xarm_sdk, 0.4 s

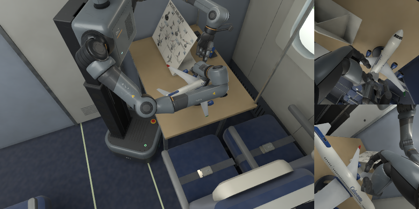R 487 33 1058, 3 38 -92, -81 55 20, 5, tips 17 29 108, 25 58 109, 6 45 65, -13 42 58. L 498 109 1102, 6 -87 -50, 40 -44 81, 5, tips 17 -31 123, 25 -62 125, 6 -44 75, -13 -40 67. Base. Camera 530 -736 1939, -20 51 -84, 96 27 -6
right.set_servo_cartesian([487.0, 32.8, 1058.0, 167.6, 19.0, -128.0])
right.set_gripper_position(49)
right.move_thumb(17.3, 29.3, 107.9)
right.move_index(24.9, 57.8, 108.7)
right.move_middle(5.6, 44.9, 65.3)
right.move_ring(-13.5, 42.5, 57.9)
left.set_servo_cartesian([497.8, 109.4, 1101.9, 121.8, 18.8, 15.2])
left.set_gripper_position(46)
left.move_thumb(16.6, -31.0, 123.3)
left.move_index(24.8, -61.8, 125.2)
left.move_middle(5.6, -43.7, 75.0)
left.move_ring(-13.1, -40.2, 66.8)
base.move(0.0, 0.0, 0.0)

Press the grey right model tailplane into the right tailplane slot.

right.set_servo_cartesian([487.3, 33.0, 1057.9, 167.6, 19.0, -128.0])
right.set_gripper_position(0)
right.move_thumb(18.7, 34.3, 105.9)
right.move_index(25.0, 54.8, 107.2)
right.move_middle(5.6, 44.9, 65.2)
right.move_ring(-13.4, 42.5, 57.8)
left.set_servo_cartesian([495.2, 100.0, 1090.4, 119.8, 24.2, 16.5])
left.set_gripper_position(44)
left.move_thumb(16.7, -30.8, 124.0)
left.move_index(25.1, -61.5, 125.3)
left.move_middle(5.6, -44.2, 74.8)
left.move_ring(-13.1, -40.8, 66.5)
